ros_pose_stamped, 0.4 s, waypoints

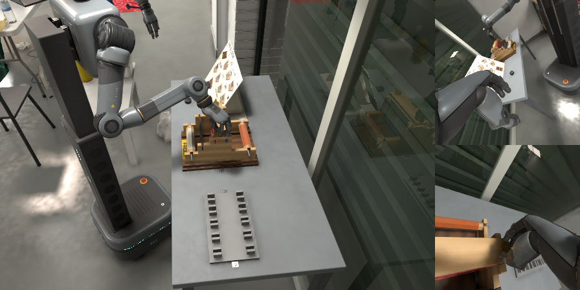R 315 -464 210, 0 0 -100, 37 -93 0, 20, tips 17 30 123, 25 67 124, 6 66 123, -13 40 65. L 516 417 246, 8 -9 -99, 16 98 -8, 52, tips 17 -12 124, 27 -81 125, 6 -81 125, -13 -40 66. Base. Camera -321 -1236 1105, 45 56 -70, 78 -63 0
right_pose: {position: {x: 0.3151, y: -0.4643, z: 0.2103}, orientation: {x: 0.982, y: 0.187, z: 0.000, w: 0.000}}
right_gripper: {position: 0.0202}
right_thumb: {thumb_x: 0.0168, thumb_y: 0.0296, thumb_z: 0.1225}
right_index: {index_x: 0.0254, index_y: 0.0672, index_z: 0.1240}
right_middle: {middle_x: 0.0056, middle_y: 0.0655, middle_z: 0.1230}
right_ring: {ring_x: -0.0131, ring_y: 0.0402, ring_z: 0.0649}
left_pose: {position: {x: 0.5165, y: 0.4169, z: 0.2464}, orientation: {x: 0.078, y: 0.995, z: -0.041, w: 0.042}}
left_gripper: {position: 0.0521}
left_thumb: {thumb_x: 0.0168, thumb_y: -0.0125, thumb_z: 0.1237}
left_index: {index_x: 0.0267, index_y: -0.0812, index_z: 0.1247}
left_middle: {middle_x: 0.0056, middle_y: -0.0809, middle_z: 0.1247}
left_ring: {ring_x: -0.0131, ring_y: -0.0402, ring_z: 0.0662}
base: {forward: 0.0000, left: 0.0000, turn_left: 0.000}

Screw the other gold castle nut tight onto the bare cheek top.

right_pose: {position: {x: 0.3157, y: -0.4655, z: 0.2098}, orientation: {x: 0.982, y: 0.187, z: 0.000, w: 0.001}}
right_gripper: {position: 0.0314}
right_thumb: {thumb_x: 0.0168, thumb_y: 0.0222, thumb_z: 0.1233}
right_index: {index_x: 0.0253, index_y: 0.0707, index_z: 0.1247}
right_middle: {middle_x: 0.0056, middle_y: 0.0702, middle_z: 0.1246}
right_ring: {ring_x: -0.0131, ring_y: 0.0402, ring_z: 0.0671}
left_pose: {position: {x: 0.5169, y: 0.4163, z: 0.2464}, orientation: {x: 0.078, y: 0.995, z: -0.041, w: 0.042}}
left_gripper: {position: 0.0519}
left_thumb: {thumb_x: 0.0167, thumb_y: -0.0126, thumb_z: 0.1237}
left_index: {index_x: 0.0267, index_y: -0.0814, index_z: 0.1247}
left_middle: {middle_x: 0.0056, middle_y: -0.0808, middle_z: 0.1247}
left_ring: {ring_x: -0.0134, ring_y: -0.0402, ring_z: 0.0656}
